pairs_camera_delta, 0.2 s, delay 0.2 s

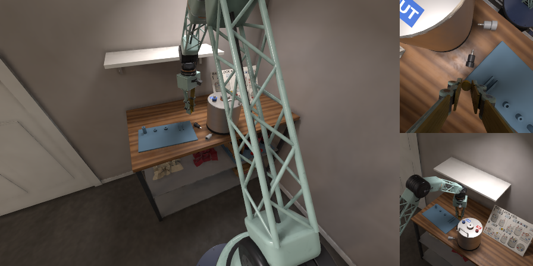R -65 -159 1001, -1 75 67, -61 53 -59, 24. Camera 658, 0 -75 -66

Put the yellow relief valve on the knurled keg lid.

position x=+25 y=-61 z=-56 rotation rx=-0.4 ry=-20.5 rz=-18.3 grip=-8
